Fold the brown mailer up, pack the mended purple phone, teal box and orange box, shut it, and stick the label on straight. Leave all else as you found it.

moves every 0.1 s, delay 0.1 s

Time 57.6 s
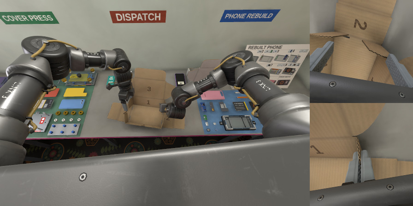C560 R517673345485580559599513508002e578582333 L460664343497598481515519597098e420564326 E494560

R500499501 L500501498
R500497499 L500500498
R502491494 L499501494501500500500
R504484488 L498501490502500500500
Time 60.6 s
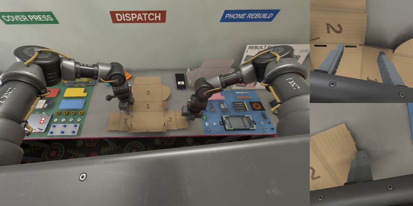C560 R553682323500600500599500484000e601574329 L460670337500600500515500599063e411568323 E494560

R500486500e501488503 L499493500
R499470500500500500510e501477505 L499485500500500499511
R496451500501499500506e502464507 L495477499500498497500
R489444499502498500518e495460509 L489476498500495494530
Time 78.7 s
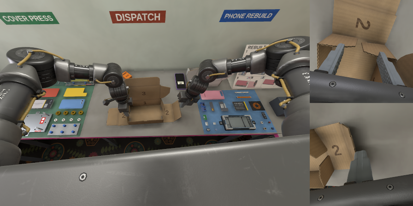C560 R543670340477597498597523506000e604566330 L458667333499600501494499600062e406569322 E494560

R474540500500500510500
R472529499
R477518499
R485505501
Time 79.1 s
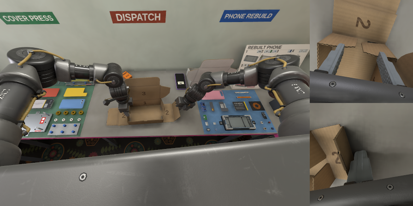C560 R536683340466594498594534506000e607578325 L459667333500600501494499600062e407569323 E494560

R489500501
R490496500
R489492500
R487486500502500501500
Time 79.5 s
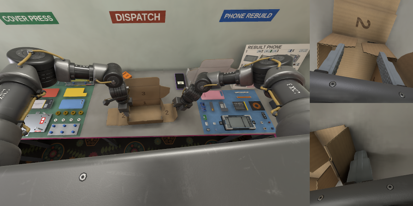C560 R533683340467594498594533506000e603580327 L458667333499600501494499600062e406569322 E494560

R484481500506500502500
R479478500510499504500
R479478501513499506514e509495497
R478480503516498509500e514500493
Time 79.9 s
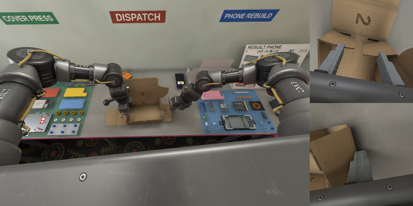C560 R529676340465594506594534509000e604577327 L459667333500600501494499600062e407569323 E494560

R478484505517498512527
R482485505516497514500
R485484507515496515514
R478487508515496513500
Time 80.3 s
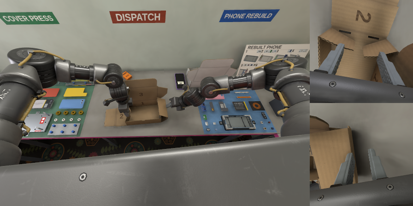C560 R523668341451584524587545520034e611578323 L459668333500600502493498600062e407569323 E494560

R467492507514497509508
R463501504512502498500
R468508503509507487503
R478514502506510481500
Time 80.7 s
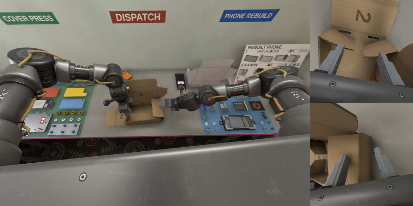C560 R512666343446576537584545529051e610585320 L459668333500600502493498600062e406569322 E494560

R487515502504511481500
R496511502502508487500e459500515
Re478498508 L498512499498500500500
hold
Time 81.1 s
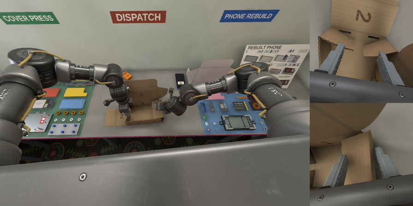C560 R507669343467582547594527520052e592588328 L459668333500600502493498600062e407569323 E494560

hold
hold
R501499503497494506500
R499493503496488513497 L498513499
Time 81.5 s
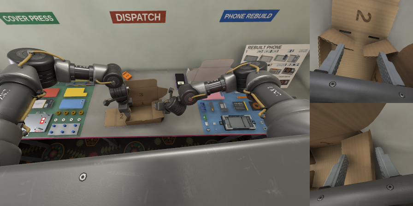C560 R507669343466582546594527521051e590587329 L459668333500600502493499600062e407569323 E494560

R496492503498490512500
R492498502501497504500
R489507501502504493500
R490512501502508486503
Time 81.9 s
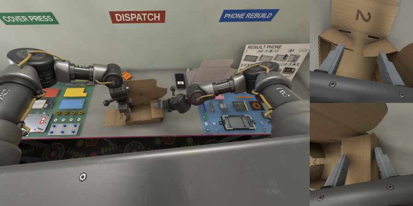C560 R505667343454578541588537528049e598586326 L458668333500600502493498600062e406569322 E494560

R493509502501506488500
hold
R501503503500501498500
hold
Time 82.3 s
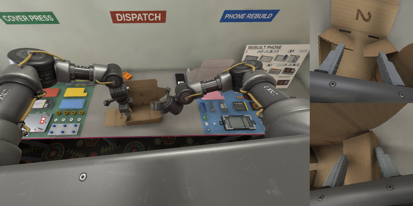C560 R504670343467583545594526523052e587588330 L460668333501600502493498600062e407569322 E494560

hold
hold
hold
R500510501500504494495
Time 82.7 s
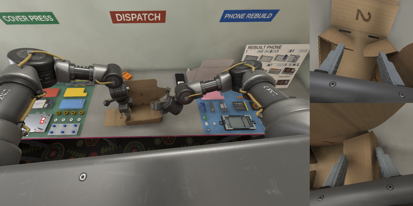C560 R504670343467583546594525523052e586588330 L459668333500600502493498600062e407569322 E494560

R501518500500507487481
R502522500501511480500e432511504 L497508499
R503519501502511476491e419509501 L497504499
R505514502502508477500e425502499 L497503499
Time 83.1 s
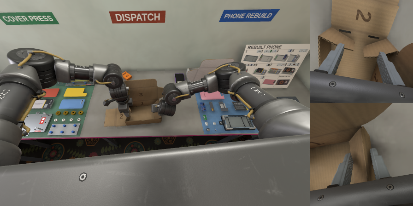C560 R505676343487586549599508513029e573591331 L459668333500600502493498600063e406569322 E494560

R507508502501504481492e443496498
R508503501501502489500e468491501
R507501502501501494490e483491502
R506500502e492492503
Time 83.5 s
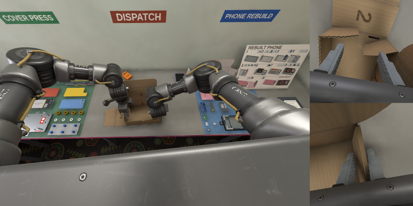C560 R508678343506586550599488508019e553590331 L459668333500600501493499600063e407569322 E494560

R505499502e493492503
R503499502500501498493e492491503
R503499501500501499492e495491503
R501501501500500505500e511494504
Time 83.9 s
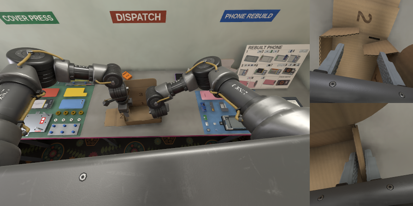C560 R509677343506586550599489508014e552586332 L459668333500600501493499600063e407569322 E494560

R500502502499500511500
R501502502500501509500
hold
hold
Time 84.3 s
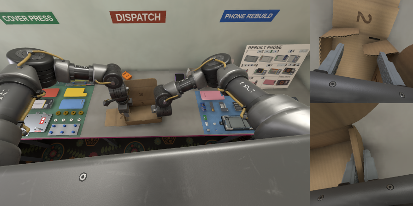C560 R508677343495587550600500508010e559584333 L459668332500600501493499600063e406569321 E494560

hold
R499500500500500500500
R499500501
R499501501
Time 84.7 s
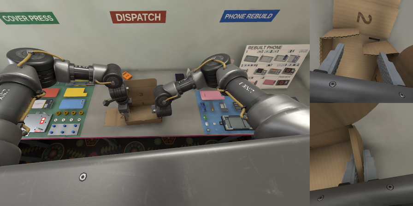C560 R509677343496587550600499508009e559585333 L459668333500600501493499600063e407569322 E494560

R499506501
R499512500
R499515500
R500517500
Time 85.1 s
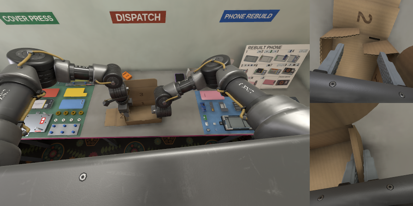C560 R508679344496586551600500508009e560585333 L459668333500600501493499600063e406569322 E494560

R499519500
R499520500
R500519500
L500503501
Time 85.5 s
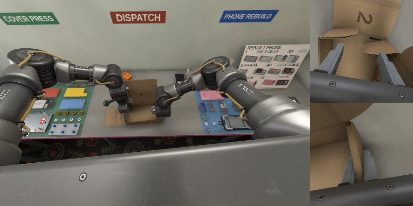C560 R508681344496587548600500508010e560587333 L459668333500600502493498600063e406570323 E494560

hold
hold
hold
R499511503 L504499502
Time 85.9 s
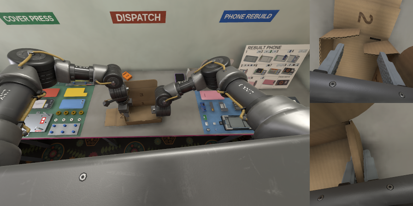C560 R508682343497588546600500508009e560587333 L459668333500600501493499600063e407570323 E494560

R499508503 L507494503
R499507503 L507486503
L499480502500503500479
L473485500500520500500
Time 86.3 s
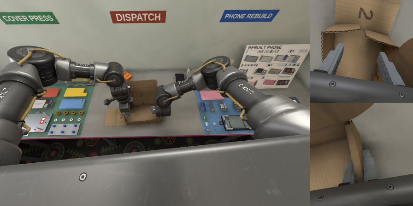C560 R508682343497589546600500508009e560587333 L461665332500600501493499600063e408568323 E494560

L447495498499540500460e457481487
L431505497499553500500e447483480
L431508497499557500471
L438514497500557500500
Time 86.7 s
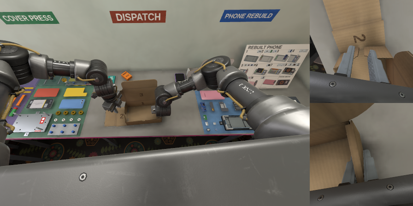C560 R509681343497589546600500508009e561586333 L442662332500600500543500590019e395561319 E494560

L447521497500557500488
L453529498500557500500e472512479
L459535500500554500500e480516483
L471538500500540500500e489524487
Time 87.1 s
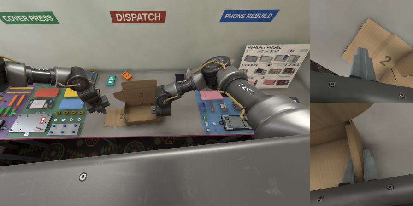C560 R508682343496589546600500509009e560586333 L422671330500600500593500537000e380561311 E494560

L484536501500523500500e495527490
L494524501500509500500e498522493
L498512501
hold
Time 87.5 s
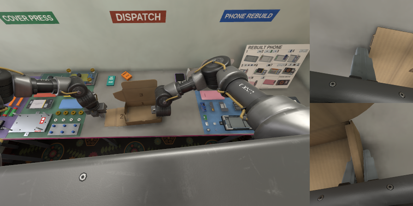C560 R508681343496589546600500509009e561586333 L415682330500600500600500509000e378570306 E494560

hold
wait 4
L500500500
hold
hold
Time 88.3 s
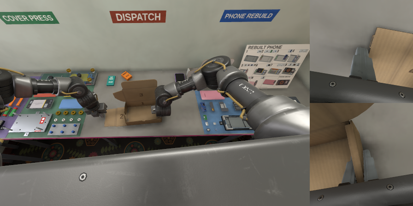C560 R508681343496589546600500509009e561586333 L416682330500600500600500509000e377571306 E494560

L500501501
hold
L498503500
L495505499500499500500
L494507498
L497507500
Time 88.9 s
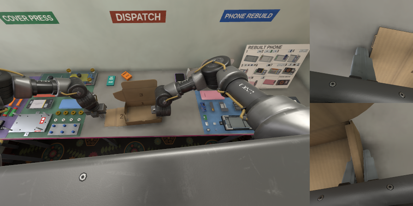C560 R508681343496589546600500509009e560586333 L415683330500600500600500509000e377571306 E494560

L501505501
L505503502
L507502502
L509500502
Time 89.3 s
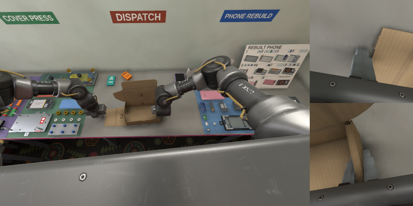C560 R508681343496589546600500509009e561586333 L414684330499600500600501510000e377572306 E494560

L508496502
L504490502
L504482502
L506477502
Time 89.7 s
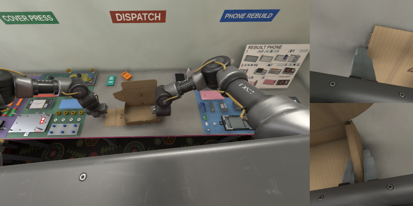C560 R508681343496589546600500509009e560586333 L417682330500600500600500509000e378571306 E494560

L514473502
L522472504
L533475505
L541483506
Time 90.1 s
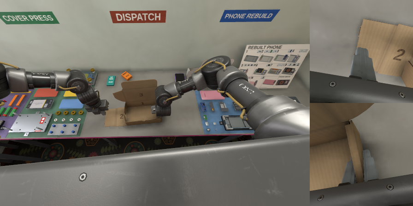C560 R508681343496589546600500509009e561586333 L423671330500600501600500509000e378566308 E494560

L546496506
L546508506e540509522
L529507504
L501492501
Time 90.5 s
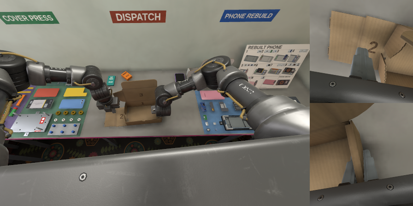C560 R508681343496589546600500509009e560586333 L440670332500600500600500509000e390566316 E494560

L468484498501499495500
L443490495501500485500
L444510494502500478500
L468527497502500477500
